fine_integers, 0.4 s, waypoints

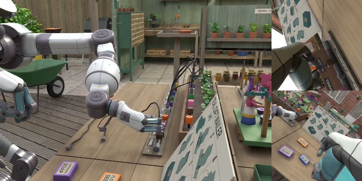R 598 -498 236, 0 0 -100, 98 17 0, 9, tips 24 37 133, 26 79 135, 9 54 93. L 917 -87 94, 78 59 -21, -61 79 0, 9, tips 24 -38 133, 26 -79 136, 9 -55 85. Base. Camera 1051 -1026 499, -23 93 -28, 97 23 -1
59844,-49752,23627,20178,24022,-11,941,2406,3701,13300,2623,7937,13505,887,5427,9310,91735,-8675,9436,-5801,17114,4652,853,2382,-3802,13348,2622,-7865,13563,911,-5527,8469,0,0,0

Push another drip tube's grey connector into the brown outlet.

59849,-49750,23604,20179,24022,-17,990,2400,3614,13278,2624,7928,13507,888,5429,9323,91753,-8649,9396,-5803,17106,4657,30,2383,-4387,13304,2626,-7372,13520,810,-5440,9265,2,0,0
